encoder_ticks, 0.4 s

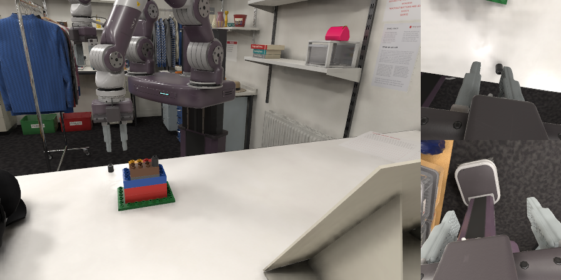R joints -4 -17 22 120 0 55 4, 306 -171 269, 0 0 -100, 0 -100 0, 94. L joints 4 29 22 98 -1 32 55, 452 218 90, -1 1 -100, 85 -52 -1, 28. Torso joints 844. Base. Camera 827 843 364, -73 -59 -34, -64 77 3
2000,1858,2302,3408,2047,2673,2096,94,2093,2379,2294,3162,2039,2408,2677,28,844,0,0,2048

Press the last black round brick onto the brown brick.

2001,1857,2302,3408,2048,2673,2095,94,2025,2400,2313,3160,2048,2368,2737,28,844,0,0,2048
